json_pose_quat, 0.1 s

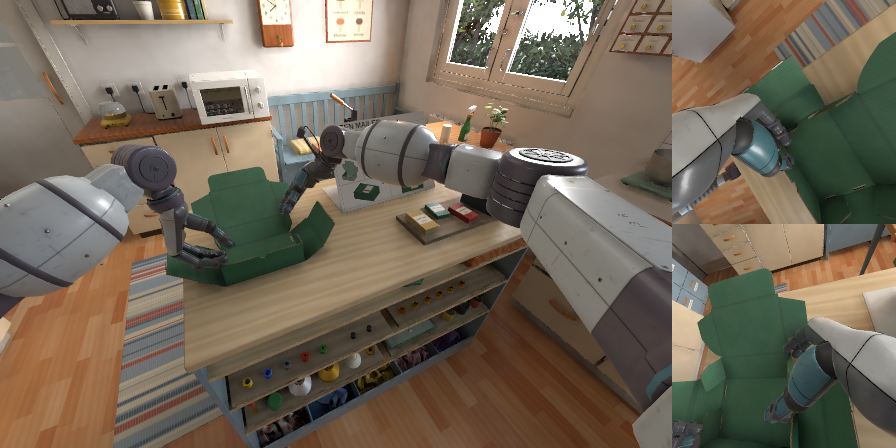R 891 -104 96, -35 68 -64, 85 -5 -52, 105, tips 21 -5 153, 30 121 155, 6 121 155. L 758 80 94, 1 -72 -69, 15 -68 72, 15, tips 21 -40 153, 30 -76 155, 6 -75 154. Base. Head -19 38. Camera 207 -28 550, 75 -26 -61, -33 -95 0
{"right": {"position": [0.891, -0.104, 0.096], "rotation": [0.415, -0.720, -0.551, -0.074], "gripper": 0.105, "thumb": [0.021, -0.005, 0.153], "index": [0.030, 0.121, 0.155], "middle": [0.006, 0.121, 0.155]}, "left": {"position": [0.758, 0.080, 0.094], "rotation": [0.393, 0.916, 0.071, -0.026], "gripper": 0.015, "thumb": [0.021, -0.040, 0.153], "index": [0.030, -0.076, 0.155], "middle": [0.006, -0.075, 0.154]}, "base": [0.000, 0.000, 0.000], "head": [-0.332, 0.661]}

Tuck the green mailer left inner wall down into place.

{"right": {"position": [0.885, -0.098, 0.092], "rotation": [0.416, -0.720, -0.550, -0.073], "thumb": [0.021, -0.004, 0.153], "middle": [0.006, 0.120, 0.155]}, "left": {"position": [0.758, 0.080, 0.086], "rotation": [0.396, 0.915, 0.070, -0.025], "gripper": 0.022, "middle": [0.006, -0.090, 0.159]}, "head": [-0.330, 0.661]}
